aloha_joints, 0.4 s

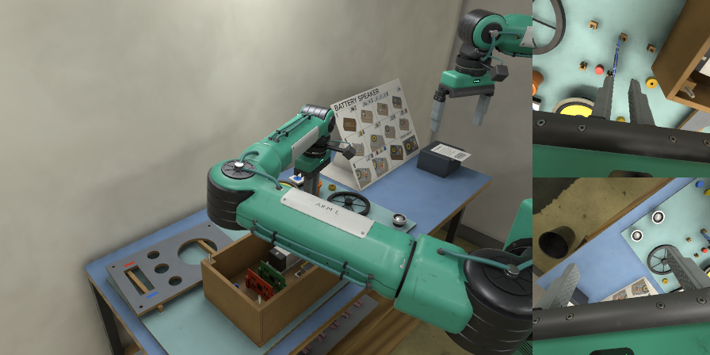R joints 123 24 -93 98 -58 96 -105, 500 -42 352, 0 0 -100, 0 100 0, 110. L joints 99 45 -96 94 95 -89 85, 631 258 136, 1 1 -100, -60 80 0, 20. Torso joints 546. Base. Camera -182 643 716, 82 -26 -51, -30 -95 0
[1.723, 0.785, -1.684, 1.634, 1.665, -1.559, 1.485, 0.18, 2.154, 0.412, -1.621, 1.704, -1.018, 1.681, -1.832, 1.00, 0.546, 0.000, 0.000, 0.000]

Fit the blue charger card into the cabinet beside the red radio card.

[1.683, 0.758, -1.717, 1.606, 1.645, -1.495, 1.506, 0.18, 2.154, 0.413, -1.621, 1.705, -1.017, 1.681, -1.832, 1.00, 0.546, 0.000, 0.000, 0.000]
